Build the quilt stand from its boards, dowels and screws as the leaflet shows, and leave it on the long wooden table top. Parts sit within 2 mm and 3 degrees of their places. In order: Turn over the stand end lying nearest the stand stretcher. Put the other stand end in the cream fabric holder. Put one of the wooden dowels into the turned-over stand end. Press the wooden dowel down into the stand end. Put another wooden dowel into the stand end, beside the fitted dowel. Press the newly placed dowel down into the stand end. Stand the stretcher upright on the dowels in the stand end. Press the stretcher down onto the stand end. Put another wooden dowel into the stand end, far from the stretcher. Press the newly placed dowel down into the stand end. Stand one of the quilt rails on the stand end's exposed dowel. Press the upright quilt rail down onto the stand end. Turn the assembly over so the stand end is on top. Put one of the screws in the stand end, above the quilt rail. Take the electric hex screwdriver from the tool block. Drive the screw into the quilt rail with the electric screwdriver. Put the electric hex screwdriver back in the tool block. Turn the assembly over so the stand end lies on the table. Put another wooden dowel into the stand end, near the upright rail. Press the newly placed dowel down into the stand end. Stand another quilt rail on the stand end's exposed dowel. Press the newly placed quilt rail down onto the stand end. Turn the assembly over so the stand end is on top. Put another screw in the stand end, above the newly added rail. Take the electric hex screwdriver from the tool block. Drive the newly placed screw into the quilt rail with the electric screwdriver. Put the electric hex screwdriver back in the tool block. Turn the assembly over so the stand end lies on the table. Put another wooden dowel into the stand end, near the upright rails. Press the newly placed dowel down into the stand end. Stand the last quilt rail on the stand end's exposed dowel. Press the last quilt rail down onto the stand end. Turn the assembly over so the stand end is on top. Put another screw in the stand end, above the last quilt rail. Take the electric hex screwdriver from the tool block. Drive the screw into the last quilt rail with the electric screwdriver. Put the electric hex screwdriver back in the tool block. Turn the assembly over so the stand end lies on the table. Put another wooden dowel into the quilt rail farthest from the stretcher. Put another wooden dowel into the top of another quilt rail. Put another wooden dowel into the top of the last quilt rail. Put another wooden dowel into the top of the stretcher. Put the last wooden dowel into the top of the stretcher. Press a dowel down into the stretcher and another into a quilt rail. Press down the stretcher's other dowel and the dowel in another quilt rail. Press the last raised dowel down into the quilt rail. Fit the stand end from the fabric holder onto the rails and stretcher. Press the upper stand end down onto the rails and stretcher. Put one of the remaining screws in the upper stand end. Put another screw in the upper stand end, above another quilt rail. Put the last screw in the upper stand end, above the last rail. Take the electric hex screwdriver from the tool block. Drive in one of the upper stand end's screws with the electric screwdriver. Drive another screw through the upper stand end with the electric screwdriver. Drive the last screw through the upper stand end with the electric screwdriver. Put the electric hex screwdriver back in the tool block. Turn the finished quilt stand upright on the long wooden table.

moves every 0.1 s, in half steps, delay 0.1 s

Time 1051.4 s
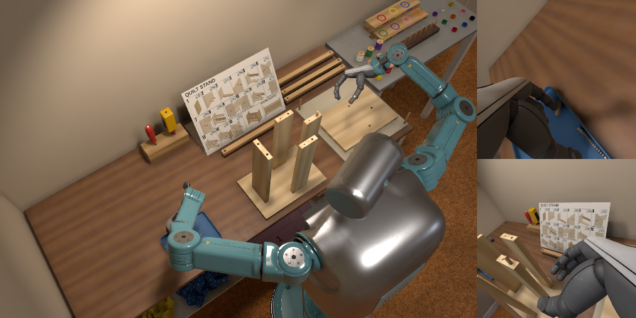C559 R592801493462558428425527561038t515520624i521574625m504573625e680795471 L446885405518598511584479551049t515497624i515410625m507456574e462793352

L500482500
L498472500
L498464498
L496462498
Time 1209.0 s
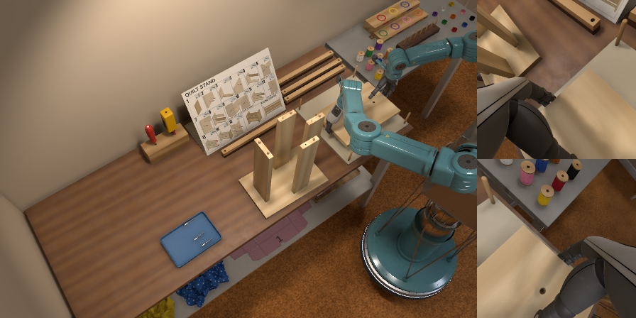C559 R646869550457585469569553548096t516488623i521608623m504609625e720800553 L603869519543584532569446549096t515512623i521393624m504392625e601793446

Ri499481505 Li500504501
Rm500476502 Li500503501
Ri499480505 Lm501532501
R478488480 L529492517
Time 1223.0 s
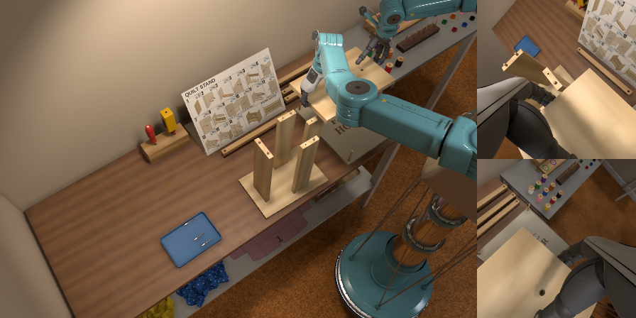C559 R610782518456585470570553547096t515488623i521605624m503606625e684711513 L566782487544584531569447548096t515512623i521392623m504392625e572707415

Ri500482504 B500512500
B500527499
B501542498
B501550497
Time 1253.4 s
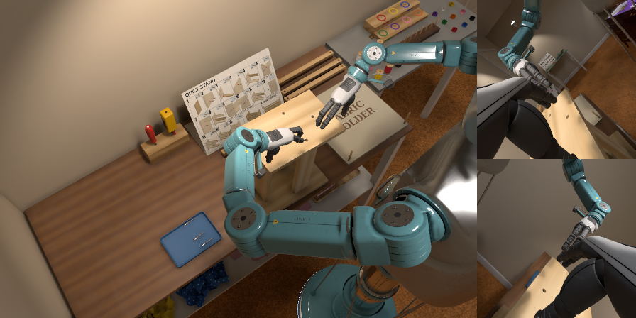C559 R573777454479594474426468441096t516488623i521605624m504606625e667726470 L536777425523595520423530444096t515512623i521396625m504393625e509719337

R498504504492512495500 L504506496487474483500
L502506496489478485500
R500502500 L502504498493486489500
hold
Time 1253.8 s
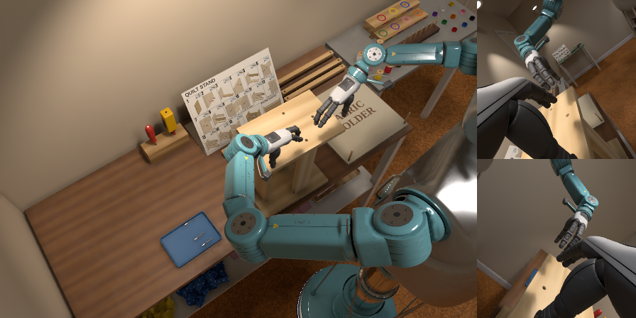C559 R573778454480594473423467445096t516488623i521605624m504606625e668726470 L536778425529594517434533433096t515512623i521396625m504393625e509720335

hold
hold
hold
B507504496
B519512488
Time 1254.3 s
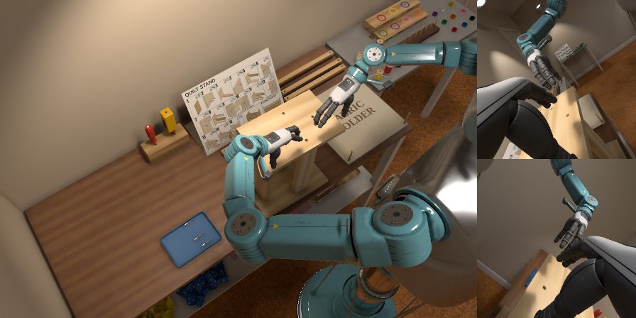C559 R573778454480594473423467445096t516488623i521605624m504606625e667726470 L536778425530594517434533432096t515512623i521396625m504393625e507720336

B532520480
B540525476
B541526475
B535522479
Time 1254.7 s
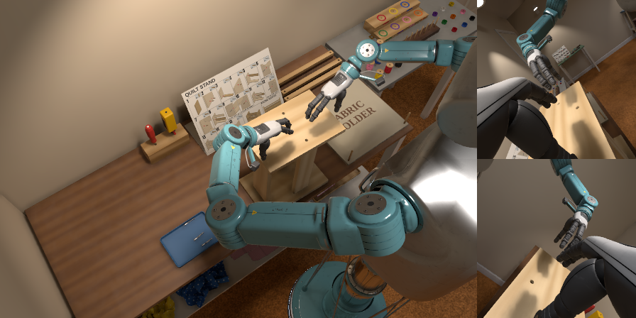C559 R562778462478594474420467449096t516488623i521605624m504606625e657726473 L524778435530594515430533436096t515512623i521396625m504393625e488720349

B523514486
B509505494
hold
hold
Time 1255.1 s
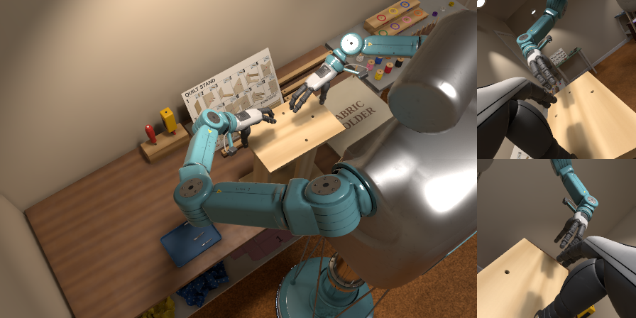C559 R556778468477594475418468452096t516488623i521605624m504606625e652726474 L517778442531594514428533439096t515512623i521396625m504393625e481720355

hold
hold
hold
hold
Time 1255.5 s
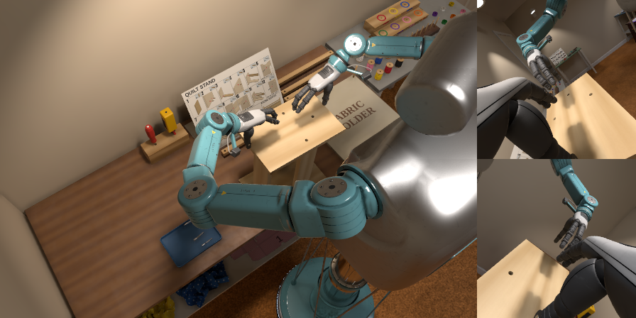C559 R557778467477594475418467452096t516488623i521605624m504606625e653726474 L518778442531594514428533439096t515512623i521396625m504393625e482720355

hold
hold
hold
hold
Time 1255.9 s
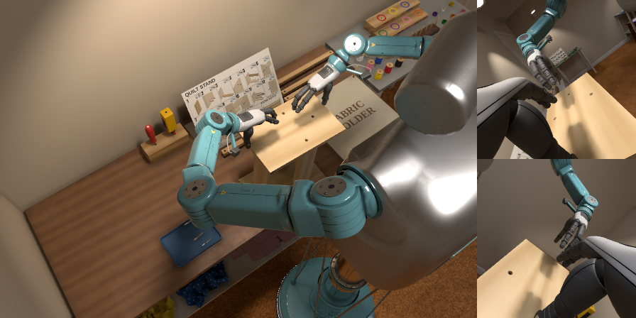C559 R557778467477594475419467452096t516488623i521605624m504606625e653726474 L518778441531594514428533439096t515512623i521396625m504393625e482720355

hold
hold
hold
hold
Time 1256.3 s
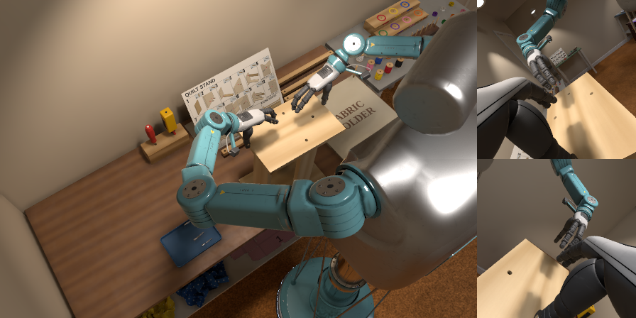C559 R557778467477594475419467452096t516488623i521605624m504606625e653726474 L518778442531594514428533439096t515512623i521396625m504393625e482720355

hold
hold
hold
hold
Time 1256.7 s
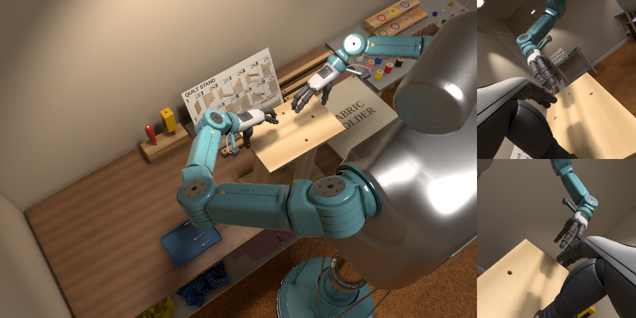C559 R557778467477594475419467452096t516488623i521605624m504606625e653726474 L518778442531594514428533439096t515512623i521396625m504393625e482720355

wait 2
Lt501499501i500498499
Lt517489503i501491497m500497499
Lt548461497i502479490m500485497
Lt559432479i505464477m500473492
Lt537413459i505469477m500463482
